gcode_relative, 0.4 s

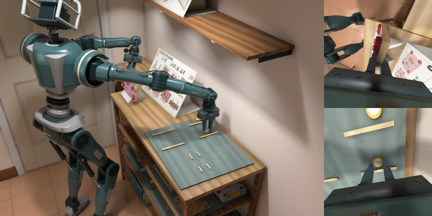R 400 -666 840, 0 0 -100, 88 -48 0, 26. L 502 -41 949, -37 -4 -93, 83 -45 -32, 12. Base. Camera -842 -1269 1879, 67 49 -55, 58 -81 -1

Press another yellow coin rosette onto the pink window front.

T1 G91 G1 X0.1 Y-0.2 Z-9.8
T2 G91 G1 X0.0 Y0.0 Z0.0 A0.0 B0.0 C0.0 S0.0
